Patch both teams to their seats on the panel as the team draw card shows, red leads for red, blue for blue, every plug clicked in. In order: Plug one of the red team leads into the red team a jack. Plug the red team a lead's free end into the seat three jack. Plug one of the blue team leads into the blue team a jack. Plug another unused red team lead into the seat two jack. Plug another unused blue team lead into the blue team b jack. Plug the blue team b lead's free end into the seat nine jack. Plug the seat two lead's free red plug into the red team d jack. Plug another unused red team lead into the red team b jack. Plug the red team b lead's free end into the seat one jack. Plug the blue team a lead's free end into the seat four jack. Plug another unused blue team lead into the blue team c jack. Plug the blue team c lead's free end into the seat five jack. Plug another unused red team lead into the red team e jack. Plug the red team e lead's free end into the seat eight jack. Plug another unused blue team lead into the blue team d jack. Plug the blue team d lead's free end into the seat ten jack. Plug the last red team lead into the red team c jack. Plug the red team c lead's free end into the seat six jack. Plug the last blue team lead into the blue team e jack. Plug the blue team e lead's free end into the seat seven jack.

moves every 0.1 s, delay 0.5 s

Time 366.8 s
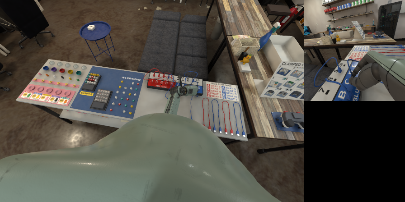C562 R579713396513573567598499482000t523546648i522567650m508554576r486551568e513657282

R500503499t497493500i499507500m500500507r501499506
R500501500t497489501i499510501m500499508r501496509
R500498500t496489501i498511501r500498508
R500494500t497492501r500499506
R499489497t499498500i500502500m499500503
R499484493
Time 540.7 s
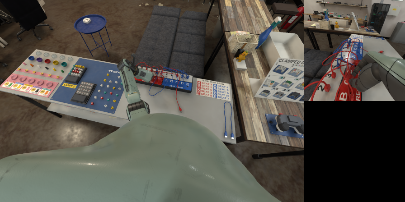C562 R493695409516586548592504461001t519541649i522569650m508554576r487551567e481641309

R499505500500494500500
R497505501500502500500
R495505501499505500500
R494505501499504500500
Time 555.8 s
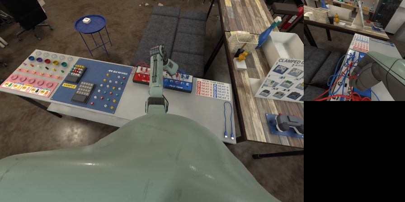C562 R534684414494592539591521464001t519542649i522570651m508554576r487551568e504638315

R509486471500499499500
R512485465496496497500
R514483460492492496500
R516482457488489494500
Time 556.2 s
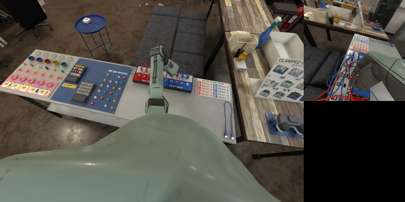C562 R535683412494592539591521464001t519542649i522570651m508554576r487551568e504639313

R517483455486487493500
R517484455484486492500t502515495i501484494
R517485456483485492500
R516488458482485492500
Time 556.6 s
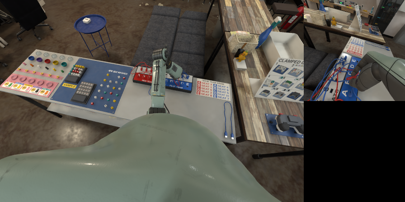C562 R539677398495593535593517467001t519542649i523570651m508554576r487551568e505646304

R516491459481486492500
R517494461481486492500
R518497461481486492500
R518501462481487493500
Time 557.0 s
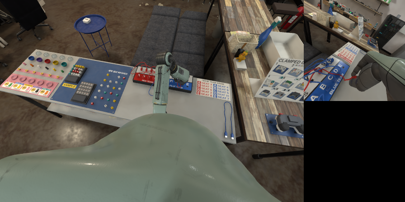C562 R546669377500599515599502485001t518542649i521570650m508554576r487551568e506652295

R519504462481487493500
R520508462480487493500
R519513463480488494500
R518523466481488494500
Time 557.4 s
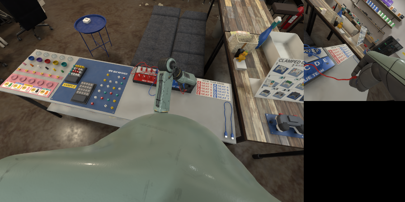C562 R554666358511599488599490509001t518542649i521569650m508554576r487551568e507656286

R515532471481489494500
R509538480483490495500
R505541490486492496500
R502537496489494497500
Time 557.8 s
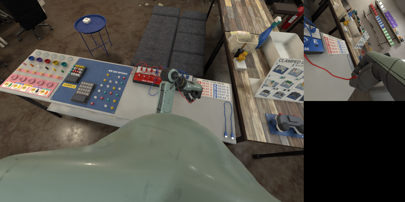C562 R563668340526590464594486533001t518542649i521569650m508554576r487551568e506660275

R501531498492495497500
R500524498495497498500
R500518498498499500500t502513496i502486496
R500509499t502512496i502488496
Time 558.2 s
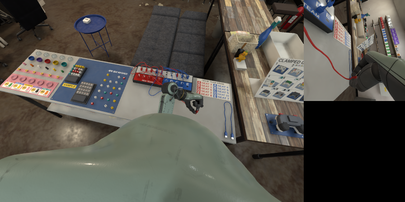C562 R569682328539575446586491550001t518542649i521569650m508554576r487551568e504663261

R500503500t502507498i501492498
Rt502508498
Rm500500501r500500501
hold
